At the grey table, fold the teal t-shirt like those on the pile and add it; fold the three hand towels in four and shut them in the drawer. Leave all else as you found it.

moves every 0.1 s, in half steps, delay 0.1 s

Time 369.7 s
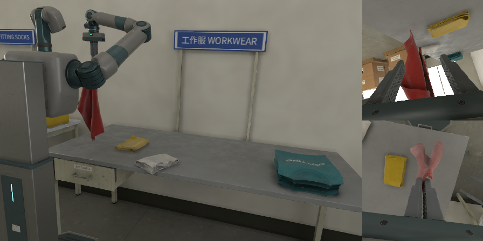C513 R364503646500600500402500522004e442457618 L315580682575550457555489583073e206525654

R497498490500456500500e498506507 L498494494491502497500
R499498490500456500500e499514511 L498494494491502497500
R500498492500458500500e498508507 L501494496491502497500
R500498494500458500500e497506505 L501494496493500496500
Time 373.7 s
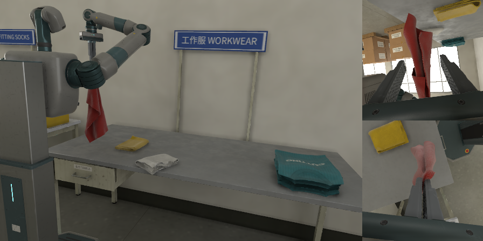C513 R362504643500600500427500431004e441461622 L314577681577534446557500582070e208532654

hold
hold
hold
hold
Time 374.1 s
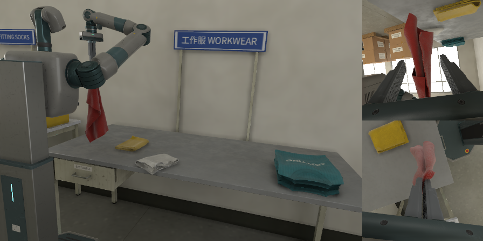C513 R362504643500600500427500431004e441461622 L314577681577534446557500582070e208532654

hold
hold
hold
hold
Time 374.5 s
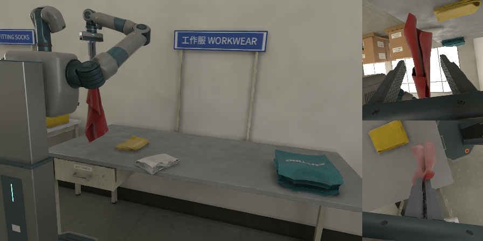C513 R362504643500600500427500431004e441461622 L314577681577534446557500582070e208532654

hold
hold
hold
hold
